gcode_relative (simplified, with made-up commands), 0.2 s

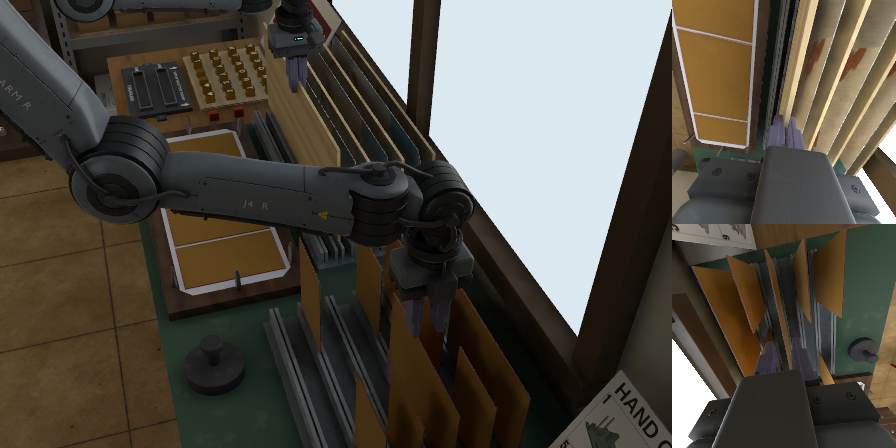R 560 -389 246, 0 0 -100, -100 0 0, 24. L 565 275 247, 1 0 -100, 100 1 1, 6. Base. Camera 223 -1054 1021, 23 74 -64, 95 -30 0

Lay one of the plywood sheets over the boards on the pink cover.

T2 G91 G1 X-17.6 Y-6.8 Z11.7 A0.2 B-3.4 C0.0 S0.0
